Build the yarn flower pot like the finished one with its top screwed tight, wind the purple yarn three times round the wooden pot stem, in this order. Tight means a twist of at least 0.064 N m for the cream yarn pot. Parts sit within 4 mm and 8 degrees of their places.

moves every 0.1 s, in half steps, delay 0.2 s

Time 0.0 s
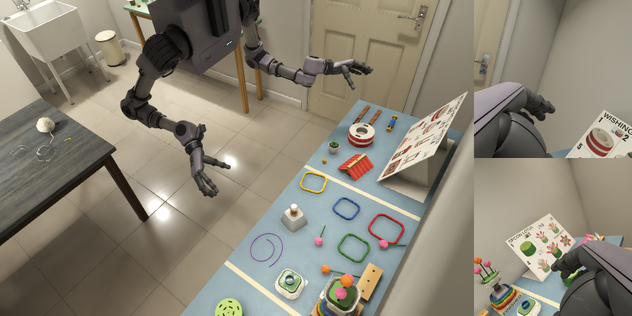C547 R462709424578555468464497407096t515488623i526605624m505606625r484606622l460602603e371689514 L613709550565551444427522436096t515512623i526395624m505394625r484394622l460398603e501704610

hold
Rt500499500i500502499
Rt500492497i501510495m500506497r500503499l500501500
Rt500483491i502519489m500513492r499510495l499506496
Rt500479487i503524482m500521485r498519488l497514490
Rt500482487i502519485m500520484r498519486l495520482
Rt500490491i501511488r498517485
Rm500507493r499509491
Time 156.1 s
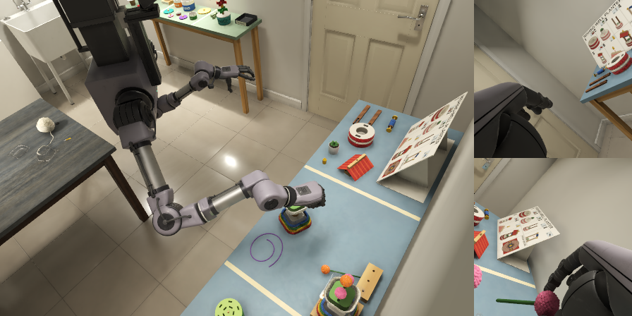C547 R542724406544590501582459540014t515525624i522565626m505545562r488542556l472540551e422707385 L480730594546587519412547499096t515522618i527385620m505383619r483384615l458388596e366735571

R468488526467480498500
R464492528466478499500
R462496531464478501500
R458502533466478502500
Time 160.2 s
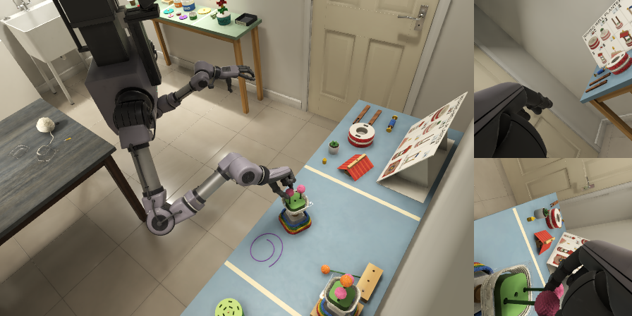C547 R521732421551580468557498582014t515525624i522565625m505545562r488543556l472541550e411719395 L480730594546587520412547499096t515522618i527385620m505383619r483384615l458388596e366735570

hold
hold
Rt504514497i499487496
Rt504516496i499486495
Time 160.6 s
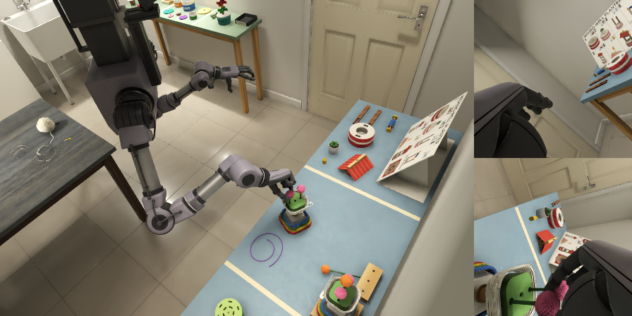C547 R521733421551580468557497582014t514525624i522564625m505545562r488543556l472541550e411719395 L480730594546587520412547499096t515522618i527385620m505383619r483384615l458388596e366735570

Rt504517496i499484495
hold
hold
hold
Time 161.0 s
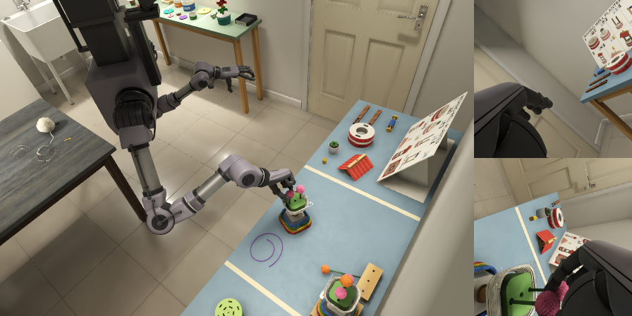C547 R521733421551580468557498582014t514526624i522564625m505545562r488543556l472541550e411719395 L480730594546587520412547499096t515522618i527385620m505383619r483384615l458388596e366735570

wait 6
Rt503512497i499488496
Rt501503499i500497499
Rt500499500i500501500
hold
Rt500499500i500501500
Ri500501500
Rt500497500i500503500
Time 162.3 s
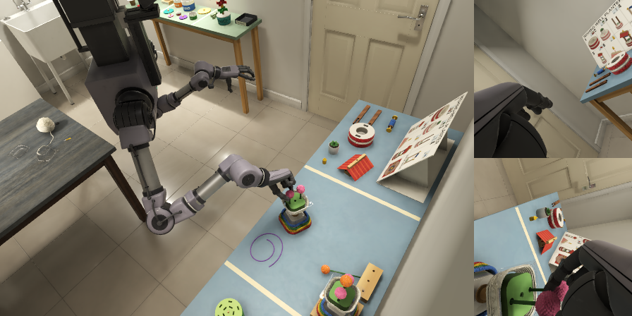C547 R521734421551580468557498582017t514524624i522567626m505545562r488543556l472541550e411719395 L480730594546587520412547499096t515522618i527385620m505383619r483384615l458388596e366735570

Rt501493500i501508500m500499504r500499503l500499503
Rt501492500i501509500m500498507r500498506l501497505
Rt501495500m500499508r500497507l501498506
Rm500500506r500498506l500498505
Rm500500505r500499504l500500504
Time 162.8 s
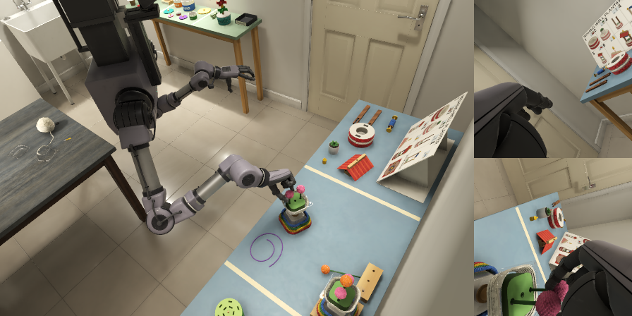C547 R521734421551580468557498582027t515517624i523575626m505543568r488541560l473539554e411719395 L480730594546587520412547499096t515522618i527385620m505383619r483384615l458388596e366735570

R499498502l500500503
R495490504m500500502
R491480506r500500501
R487466508503502500500
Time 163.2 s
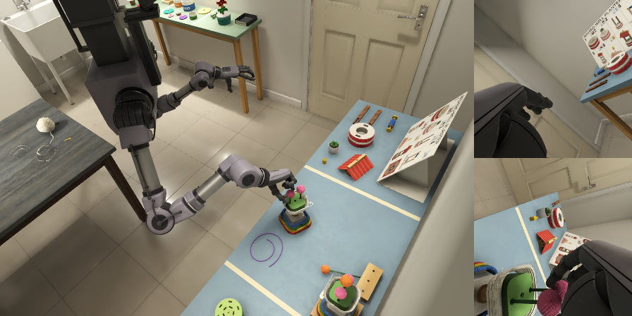C547 R521733421551580468557498582028t515516624i523576626m505543574r489540565l473538559e411719395 L480730594546587520412547499096t515522618i527385620m505383619r483384615l458388596e366735570

R485458507506506499500
R494462498510514500500
R507472488516524499500
R520484480518530499500
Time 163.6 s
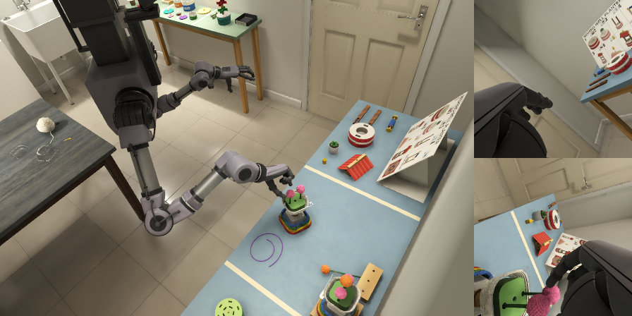C547 R518726423550580468559495581029t515516624i523576626m505543574r489540566l473538559e411716391 L480730594546587519412547499096t515522618i527385620m505383619r483384615l458388596e366735571

R523492475521532498500
R523498472521534498500
R523500469522534497500
R524504471524534498500
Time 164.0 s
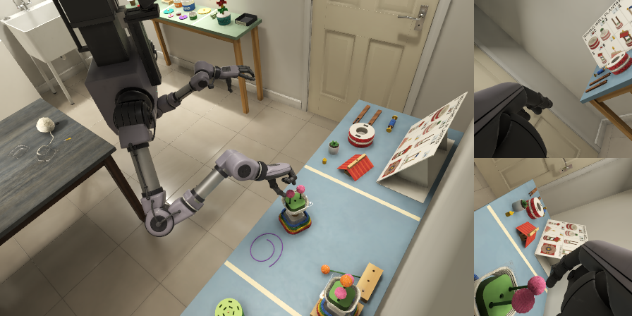C547 R522724419544585470574484565029t515516624i523576626m505543574r489540566l473538559e413715391 L480730594546587520412547499096t515522618i527385620m505383619r483384615l458388596e366735571

R524508471524534498500
R523512469522532497500
R520516470522532497500
R520518470524532498500
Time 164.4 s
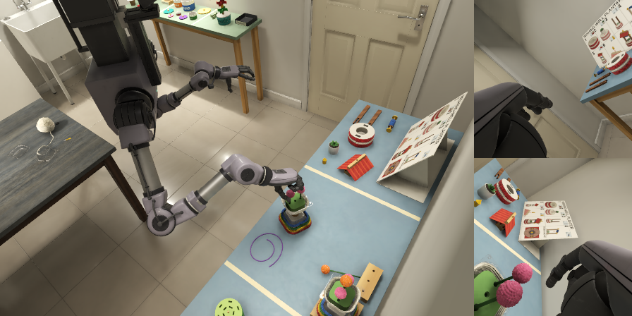C547 R526725412539589475587474542029t515516624i523576626m505543574r489540566l473538559e414716392 L480730594546587520412547499096t515522618i527385620m505383619r483384615l458388596e366735570

R523518469524534498500
R521518468522534497500
R518520469524532495500
R517524467524532495500
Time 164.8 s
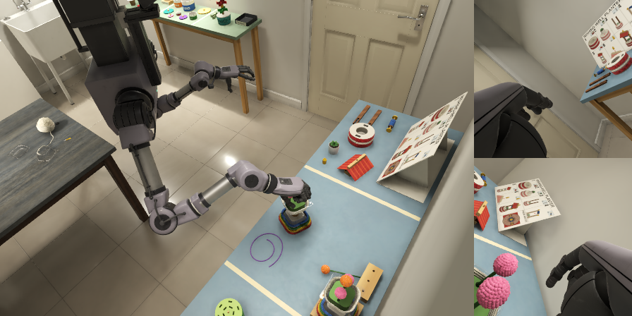C547 R530728406535592481593467516029t515516624i523576626m505543574r489540566l473538559e415718395 L480730594546587520412547499096t515522618i527385620m505383619r483384615l458388596e366735570

R517524467524532495500
R517524470524532495500
R515524469524532495500
R514526468525532493500
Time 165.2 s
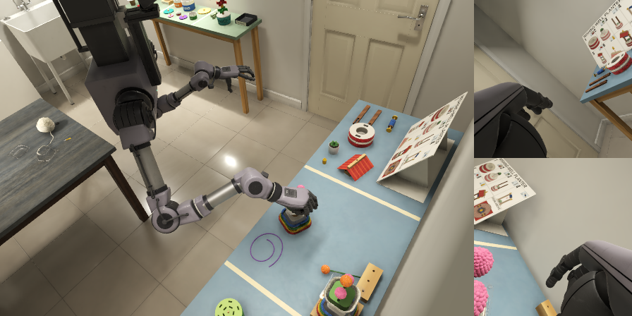C547 R534733400535593490593464488029t515516624i523576626m505543574r489540566l473538559e416719397 L480730594546587520412547499096t515522618i527385620m505383619r483384615l458388596e366735570

R512526467523534492500
R511528468523534492500
R510528470523532492500
R508528469523532492500
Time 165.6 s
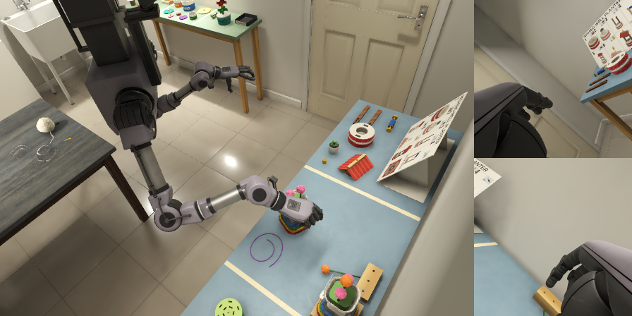C547 R537738393538593497585464461029t515516624i523576626m505543574r489540566l473538559e418721399 L480730594546587520412547499096t515522618i527385620m505383619r483384615l458388596e366735570

R508528466523532492500
R508530469522532491500
R507530470523532489500
R504532471523532489500
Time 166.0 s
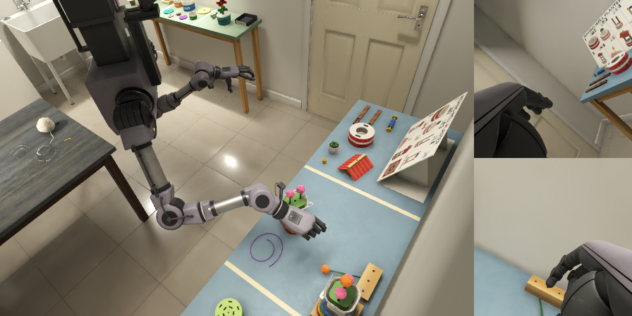C547 R539744387543590504571469437029t515516624i523576626m505543574r489540566l473538559e419722401 L480730594546587520412547499096t515522618i527385620m505383619r483384615l458388596e366735570

R503532470523532489500
R501532471523532489500
R501532471522534487500
R499534472522534487500
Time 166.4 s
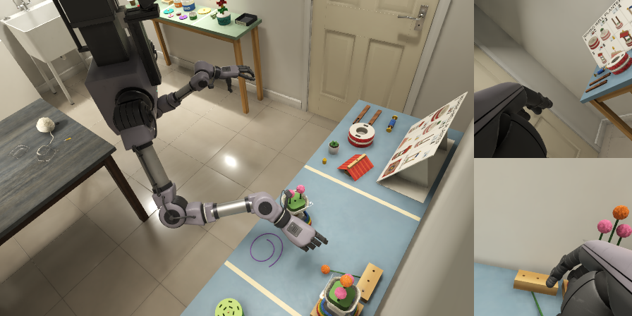C547 R540750381551586508553476419029t515516624i523576626m505543574r489540566l473538559e420723404 L480730594546587520412547499096t515522618i527385620m505383619r483384615l458388596e366735570

R497534473522532487500
R497532473521532488500
R497532473520532487500
R496534475520532487500
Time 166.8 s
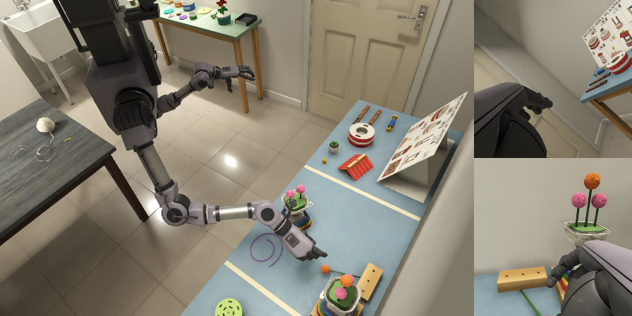C547 R540757375561579508531486406029t515516624i523576626m505543574r489540566l473538559e422724406 L480730594546587520412547499096t515522618i527385620m505383619r483384615l458388596e366735570

R495532476518528486500
R496524482514522491500
R498514489509514494500
hold
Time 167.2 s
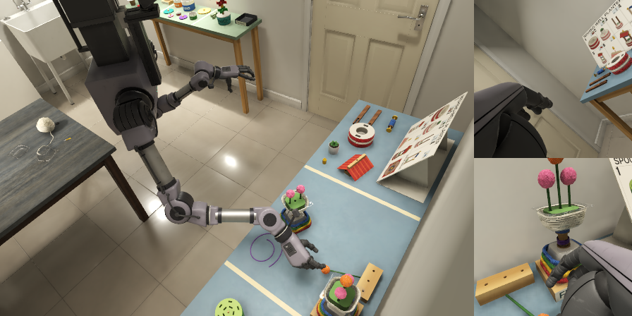C547 R539763370569572504509497400029t515516624i523576626m505543574r489540566l473538559e424725409 L480730594546587520412547499096t515522618i527385620m505383619r483384615l458388596e366735570

R500502500
hold
hold
hold
hold
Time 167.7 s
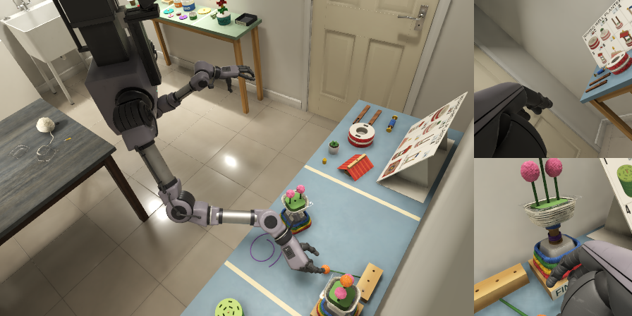C547 R539765369570571503505500400029t515516624i523576626m505543574r489540566l473538559e424725409 L480730594546587520412547499096t515522618i527385620m505383619r483384615l458388596e366735570

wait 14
R503508500
R508518499
R517536500
R522548501
R522550501
R517546500
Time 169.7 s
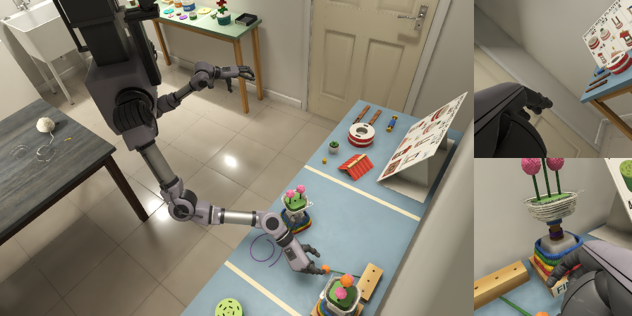C547 R542770369570571503505500400029t515516624i523576626m505543574r489540566l473538559e429725413 L480730594546587520412547499096t515522618i527385620m505383619r483384615l458388596e366735570

R510536500
R507528500
R504520501
R503512500
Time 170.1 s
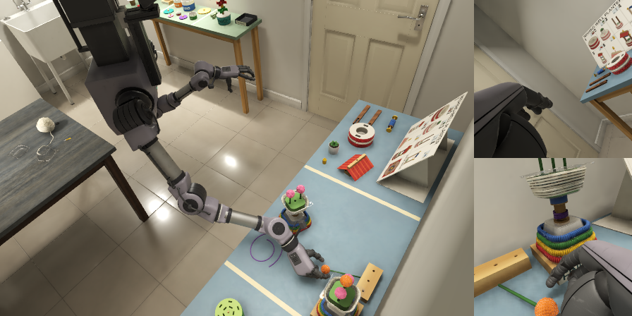C547 R545779369570571503505500400029t515516624i523576626m505543574r489540566l473538559e436723417 L480730594546587520412547499096t515522618i527385620m505383619r483384615l458388596e366735570

R500506500
hold
hold
hold
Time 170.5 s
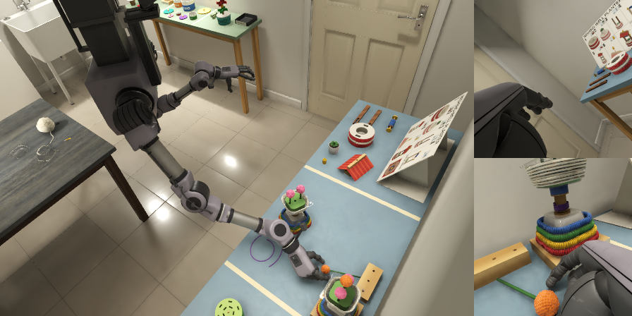C547 R545781369571571503505500400029t515516624i523576626m505543574r489540566l473538559e437723417 L480730594546587520412547499096t515522618i527385620m505383619r483384615l458388596e366735570

hold
Rt500502500i500497500
Rt500506500i499494500
Rt500509500i499491500
Rt500511500i499489500
Rt500510500i499489500
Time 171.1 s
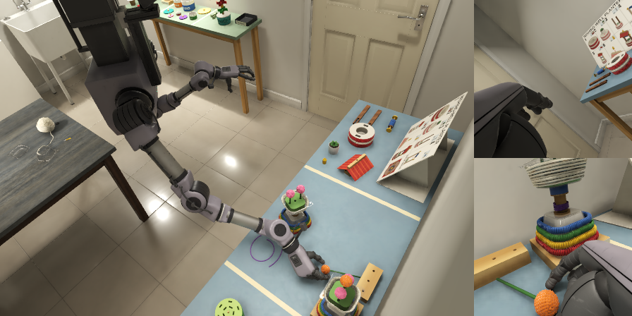C547 R545781369571571503505500400021t515521624i523571626m505543574r489540566l473538559e437723417 L480730594546587520412547499096t515522618i527385620m505383619r483384615l458388596e366735570

Ri500497500
Rt501503499i500494498r500500499
Rt502509497i499488495m500500497r500500497l500500497
Rt502515495i499482493
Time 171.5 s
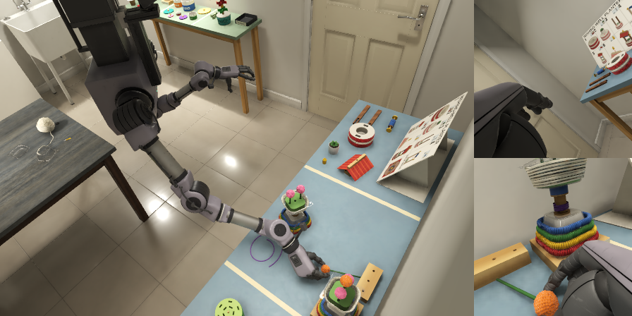C547 R545781369571571503505500400014t515526625i522567626m505543574r489540566l473538559e437723417 L480730594546587520412547499096t515522618i527385620m505383619r483384615l458388596e366735570

Ri499485495m500500497r500500497
R500496500t502518495i499485495m500500497r500500497l500500498
R500490500m500500497l500500498
R501474498t503517496i499484495m500500497r500500497l500500498
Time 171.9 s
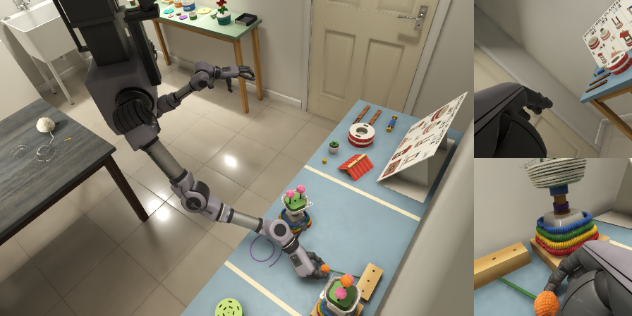C547 R545781369571571503505500400013t514526624i522564625m505544570r489540562l473538556e437723417 L480730594546587520412547499096t515522618i527385620m505383619r483384615l458388596e366735570

R501452498
R500438500m500500497r500501497l500501498
R499446502
R499462502
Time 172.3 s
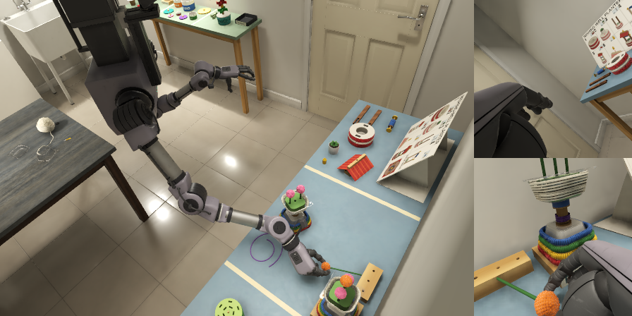C547 R545772369571571503505500400013t514526624i522564625m505544567r489540559l473538554e433724415 L480730594546587519412547499096t515522618i527385620m505383619r483384615l458388596e366735571

R500480500t504517496m500501497r500501498l500501498
hold
hold
Rr500502499l500501499
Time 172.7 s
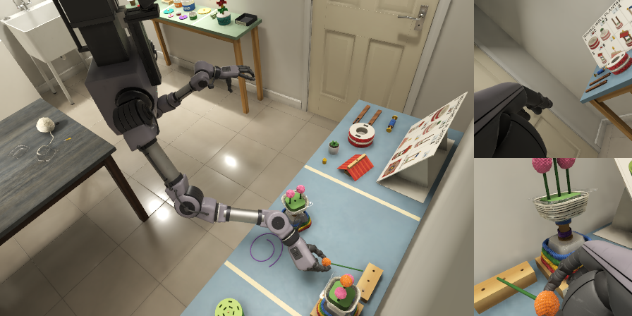C547 R545767369570571503505500400013t514526624i522565625m505544563r488541556l472540552e432724413 L480730594546587520412547499096t515522618i527385620m505383619r483384615l458388596e366735571

hold
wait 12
R502496501497494500500
R502490504495488504500
R505480506490480507500
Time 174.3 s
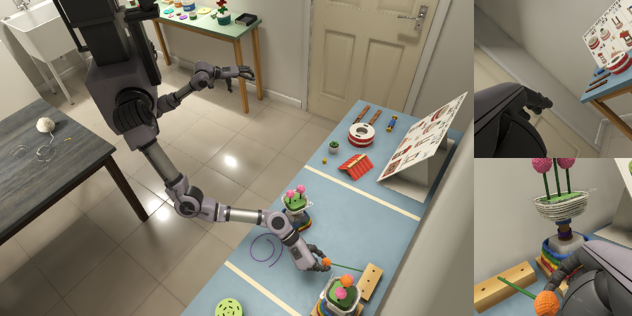C547 R545767370570571504506499400014t514526624i522565625m505545563r488543555l472540551e431724413 L480730594546587520412547499096t515522618i527385620m505383619r483384615l458388596e366735570

R507470510484474511500
R509466514482470511500
R510464517479468512500
R510466520479466512500
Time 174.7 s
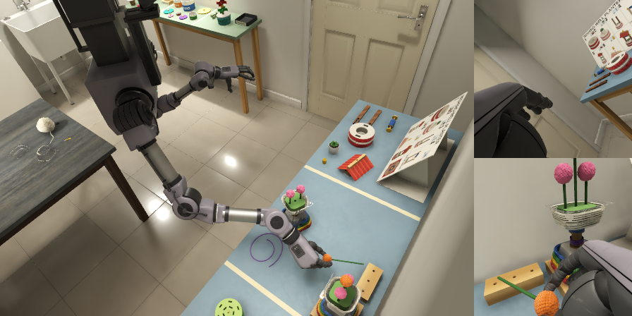C547 R546762372564576508523491403014t514526624i522565625m505545563r488543555l472540551e430723410 L480730594546587519412547499096t515522618i527385620m505383619r483384615l458388596e366735570

R512464521479466512500
R512464521478466513500
R511464523478468513500
R509464524479468512500
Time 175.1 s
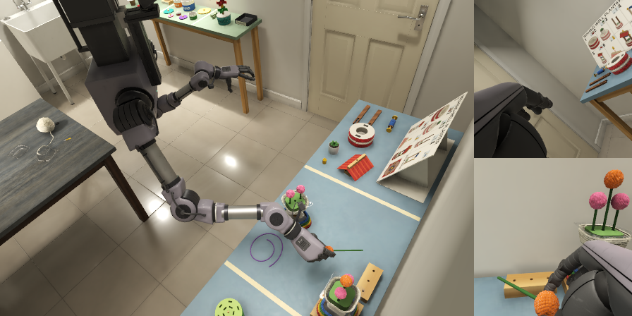C547 R548755376555583510546480414014t514526624i522565625m505545563r488543555l472540551e429722408 L480730594546587520412547499096t515522618i527385620m505383619r483384615l458388596e366735571

R508466523479466512500
R508466523477466511500
R506466522477468511500
R505466524477468511500
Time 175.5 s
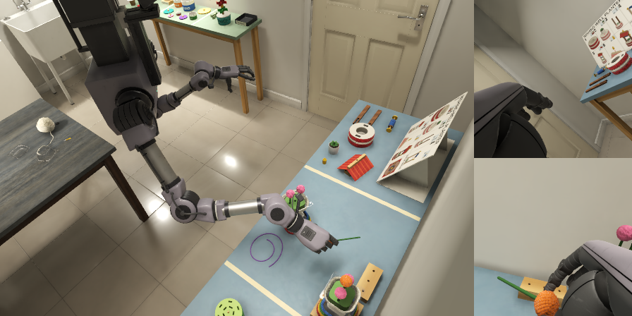C547 R550748381546589508567472431014t514526624i522565625m505545563r488543555l472540551e430720405 L480730594546587519412547499096t515522618i527385620m505383619r483384615l458388596e366735570

R505466524478468509500
R503466522478466509500
R503468522478466509500
R501470523477466508500
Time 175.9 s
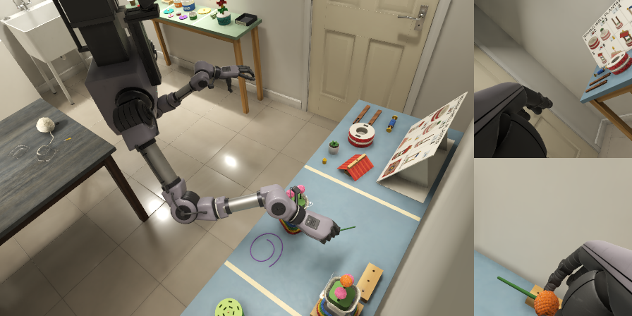C547 R550741385538592504582468452014t514526624i522565625m505545563r488543555l472540551e431719404 L480730594546587520412547499096t515522618i527385620m505383619r483384615l458388596e366735570

R501470523477468508500
R499472522477468508500
R500470520477466508500
R499472519478466506500
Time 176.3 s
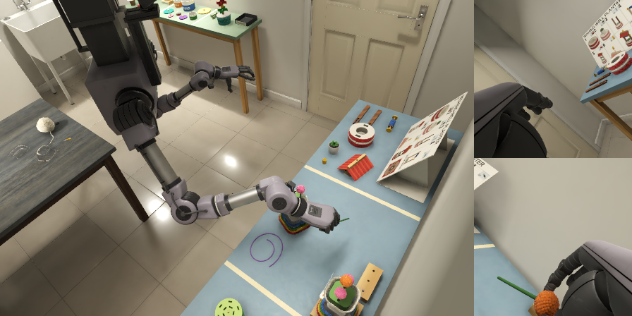C547 R550735390532594496592467479014t514526624i522565625m505545563r488543555l472540551e433717402 L480730594546587520412547499096t515522618i527385620m505383619r483384615l458388596e366735570

R497474520478466506500
R496474519478466506500
R496474519478466506500
R497476518479466505500
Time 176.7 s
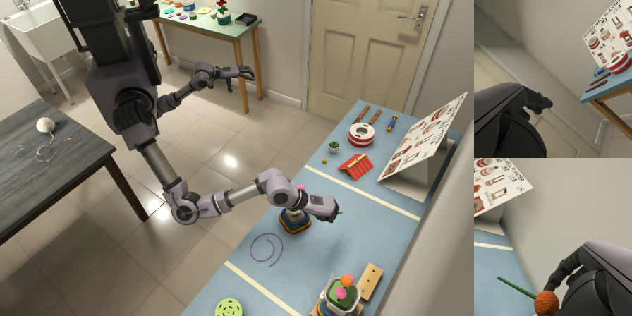C547 R550730394530595488595471507014t514526624i522565625m505545563r488543555l472540551e434714400 L480730594546587520412547499096t515522618i527385620m505383619r483384615l458388596e366735570

R496478519478466503500
R493478517478466503500
R493478517479466502500
R493478517480464503500
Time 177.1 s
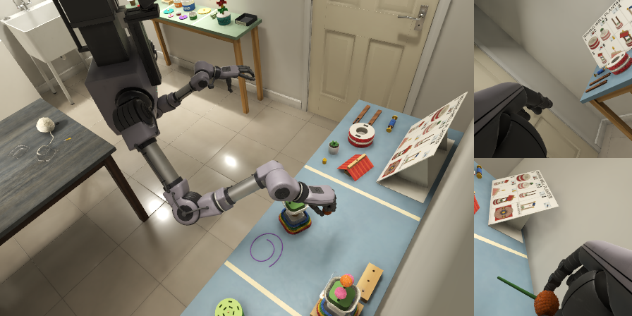C547 R549725397531593480591477534014t514526624i522565625m505545563r488543555l472540551e436712398 L480730594546587520412547499096t515522618i527385620m505383619r483384615l458388596e366735570

R493480517480464503500
R491482516479466502500
R491482516479466502500
R490484517480464500500
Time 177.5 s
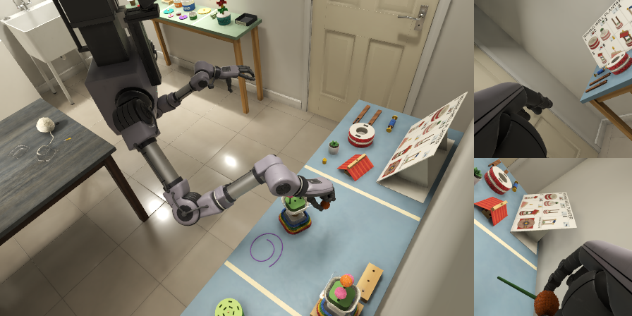C547 R547720400535590475580485558014t514526624i522565625m505545563r488543555l472540551e437710396 L480730594546587520412547499096t515522618i527385620m505383619r483384615l458388596e366735570

R491484516482464501500
R487486515482464501500
R487486515482464501500
R487488515481464499500
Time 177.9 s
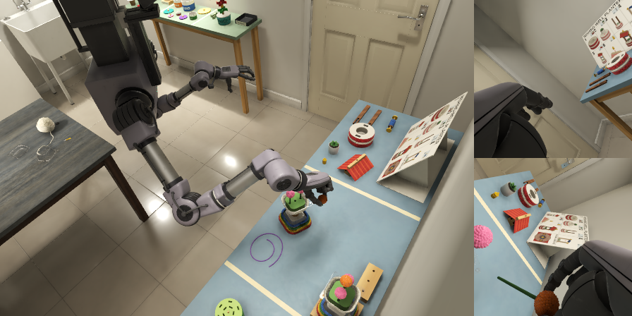C547 R545717403542586472563495578014t514526624i522565625m505545563r488543555l472540551e438707394 L480730594546587520412547499096t515522618i527385620m505383619r483384615l458388596e366735570

R487488515483464500500
R484490515483464500500
R482490514484464498500
R481492516484462498500
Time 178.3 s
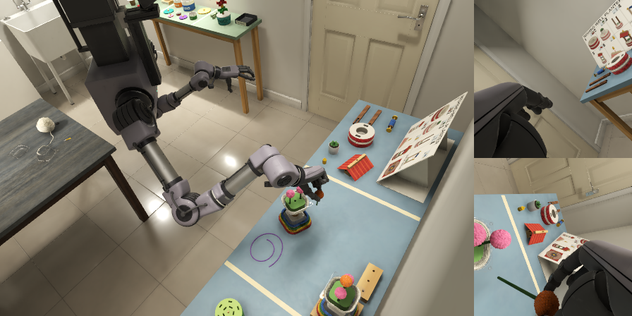C547 R543715407549582472541506591014t514526624i522565625m505545563r488543555l472540551e438705392 L480730594546587520412547499096t515522618i527385620m505383619r483384615l458388596e366735570

R481494516486462499500
R481496516486462499500
R478498516486462499500
R476500519487460500500
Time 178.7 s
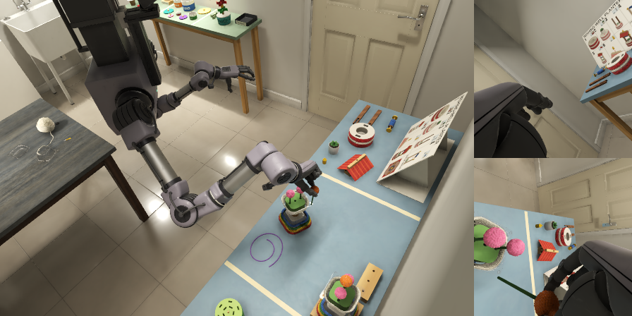C547 R539713410557579478515517597014t514526624i522565625m505545563r488543555l472540551e438703390 L480730594546587520412547499096t515522618i527385620m505383619r483384615l458388596e366735570

R475500521487462500500
R475500521488462499500
R473502520488460499500
R472504521491460498500
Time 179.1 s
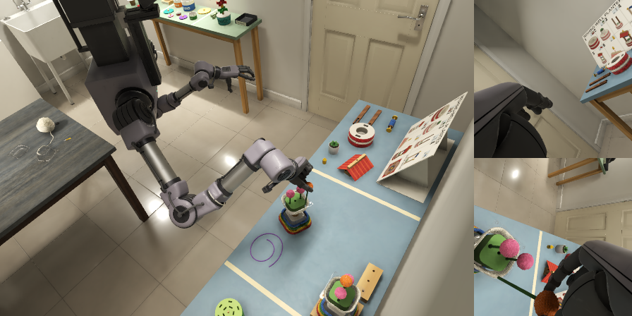C547 R534713415563577487489526596014t514526624i522565625m505545563r488543555l472540551e437702389 L480730594546587520412547499096t515522618i527385620m505383619r483384615l458388596e366735570

R472502524493460500500
R472502524494462498500
R474502525494464498500
R479502519496474499500
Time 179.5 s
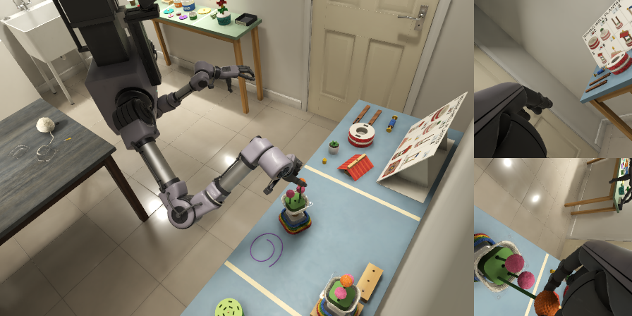C547 R529713420566575501463532587014t514526624i522565625m505545563r488543555l472540551e437701387 L480730594546587520412547499096t515522618i527385620m505383619r483384615l458388596e366735570

R487500515497482500500
hold
R499500502
R500500500500500500500
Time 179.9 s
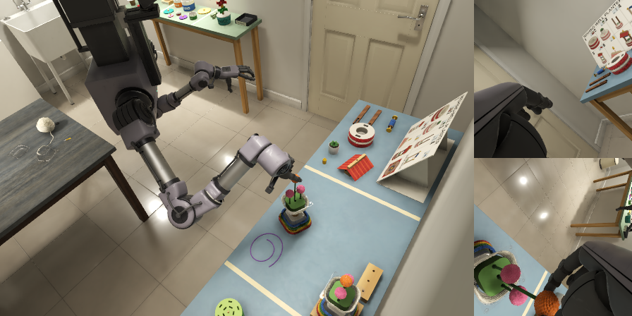C547 R526713424566575508451534580014t514526624i522565625m505545563r488543555l472540551e437701388 L480730594546587520412547499096t515522618i527385620m505383619r483384615l458388596e366735570

hold
R500500500
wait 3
Rt504517495
hold
hold
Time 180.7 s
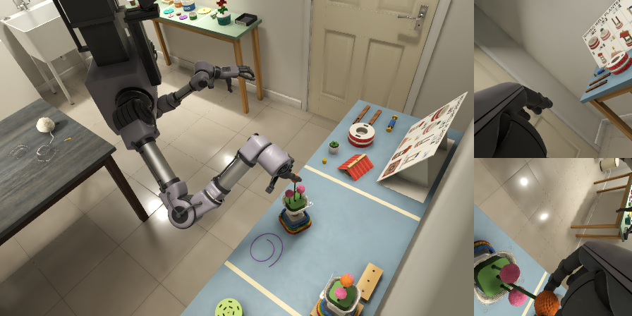C547 R525714424566575508451534580014t515526624i522565625m505545563r488543555l472540551e437701388 L480730594546587520412547499096t515522618i527385620m505383619r483384615l458388596e366735570

hold
hold
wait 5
R500502500501500498500
R500504500502500497500
